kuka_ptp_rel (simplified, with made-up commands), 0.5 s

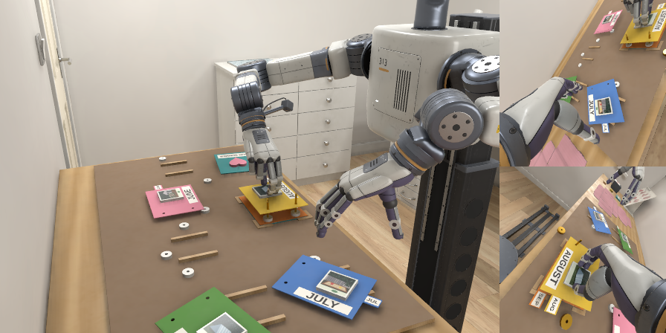R joints 73 40 -80 112 91 -58 -23, 446 -29 61, 0 1 -100, 2 100 1, 39, tips 14 21 124, 23 73 125, 7 75 125, -11 43 57, -22 42 51. L joints 61 93 -58 123 95 -55 -4, 440 349 147, 0 0 -100, -83 56 0, 96, tips 15 12 123, 21 -106 124, 4 -106 125, -13 -107 122, -28 -104 102. Torso joints 670. Base. Camera 815 876 518, -31 -87 -39, -94 34 -2

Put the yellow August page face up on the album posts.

R: PTP_REL {A1 -1.69, A2 -0.13, A3 -0.74, A4 -0.64, A5 -1.42, A6 1.24, A7 -0.84}
R: GRIP(23.6)
